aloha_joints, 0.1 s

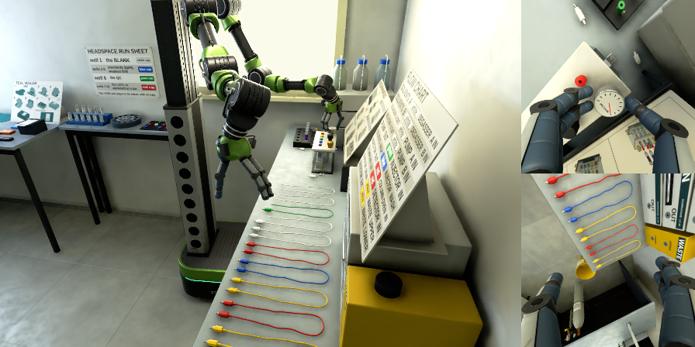R joints 65 57 40 -25 -108 -46, 341 -879 322, 17 -27 -95, 91 -33 26, 126, tips 0 -75 146, 12 74 147, -12 74 147. L joints -24 24 71 -34 -75 -117, 621 40 156, -1 -1 -100, 81 58 -1, 43, tips 0 31 145, 12 -29 146, -12 -28 146. Torso joints 825. Base. Camera 499 -1583 757, -13 87 -47, 99 13 -3
[-0.424, 0.413, 1.245, -0.601, -1.315, -2.041, 0.34, 0.000, 0.031, 0.145, 0.012, -0.029, 0.146, -0.012, -0.028, 0.146, 1.139, 1.002, 0.699, -0.444, -1.883, -0.797, 1.00, 0.000, -0.075, 0.146, 0.012, 0.074, 0.147, -0.012, 0.074, 0.147, 0.825, 0.000, 0.000, 0.000]

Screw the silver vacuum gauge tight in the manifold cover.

[-0.439, 0.477, 1.146, -0.684, -1.485, -1.747, 0.34, 0.000, 0.031, 0.145, 0.012, -0.029, 0.146, -0.012, -0.029, 0.146, 1.139, 0.999, 0.706, -0.445, -1.887, -0.798, 1.00, 0.000, -0.075, 0.146, 0.012, 0.074, 0.147, -0.012, 0.074, 0.147, 0.825, 0.000, 0.000, 0.000]
